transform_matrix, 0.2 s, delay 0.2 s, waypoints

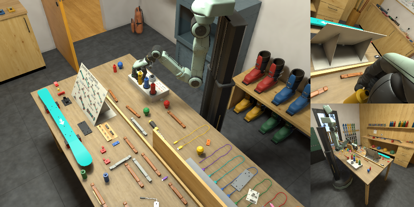R 447 -125 1093, 1 1 -100, 88 -47 0, 21, tips 19 32 149, 31 73 151, 8 72 150, -13 52 67. Base. Camera 622 1339 2298, -14 -69 -71, -98 19 0
matrix: 0.471 0.882 0.006 0.447 0.882 -0.471 0.010 -0.125 0.012 0.000 -1.000 1.093; gripper: 0.021; thumb: 0.019 0.032 0.149; index: 0.031 0.073 0.151; middle: 0.008 0.072 0.150; ring: -0.013 0.052 0.067
base: 0.000 0.000 0.000

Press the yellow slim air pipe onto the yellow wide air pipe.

matrix: 0.879 0.478 0.000 0.426 0.478 -0.879 0.001 -0.271 0.000 -0.001 -1.000 1.097; gripper: 0.008; thumb: 0.022 0.047 0.146; index: 0.029 0.063 0.148; middle: 0.007 0.067 0.148; ring: -0.013 0.051 0.067
base: 0.000 0.000 -0.001
